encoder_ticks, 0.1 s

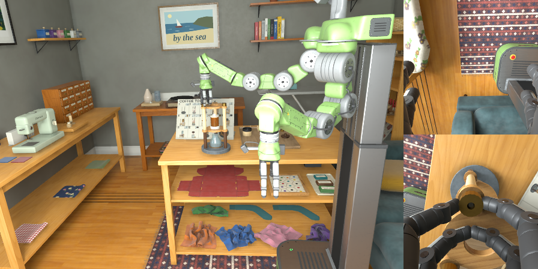R joints 16 52 24 42 106 163 159, 638 -370 309, 0 0 -100, 36 -93 1, 20, tips 17 -17 146, 18 19 146, -18 5 141, -18 -5 140. L joints 48 -25 86 57 74 -164 116, 326 475 218, 1 0 -100, 0 -100 0, 126, tips 18 74 147, 18 -74 147, -18 -74 147, -18 74 147. Torso joints 747. Base. Camera 394 1386 685, 15 -94 -31, -99 -14 -5
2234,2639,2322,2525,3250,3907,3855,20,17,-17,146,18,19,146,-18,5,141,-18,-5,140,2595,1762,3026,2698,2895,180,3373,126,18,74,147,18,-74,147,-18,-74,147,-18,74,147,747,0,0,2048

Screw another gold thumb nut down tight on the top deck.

2234,2637,2327,2523,3246,3912,3860,13,17,-17,146,18,19,146,-18,5,141,-18,-5,140,2595,1762,3026,2698,2895,180,3373,126,18,74,147,18,-74,147,-18,-74,147,-18,74,147,748,0,0,2048
